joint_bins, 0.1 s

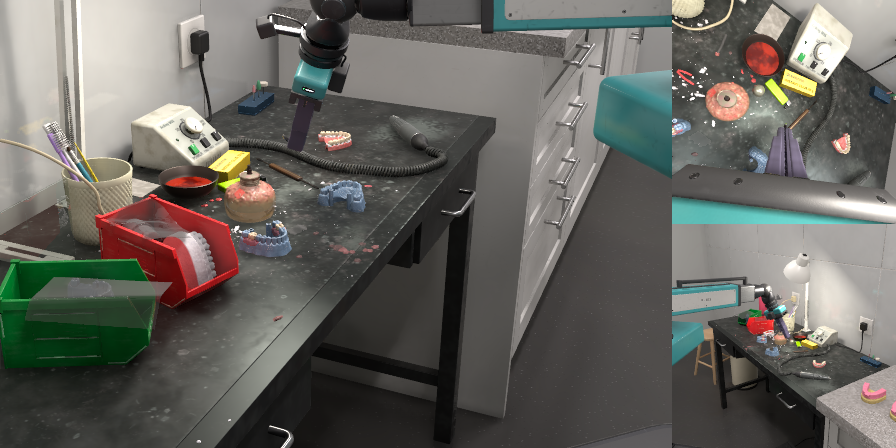R joints -60 86 73 -21 -71 5, 459 526 87, 42 5 -91, 79 -52 34, 1. Torso joints 617. Camera -851 1007 587, 84 -35 -42, -38 -93 2

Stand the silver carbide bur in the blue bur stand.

137 127 129 130 141 135 0 128
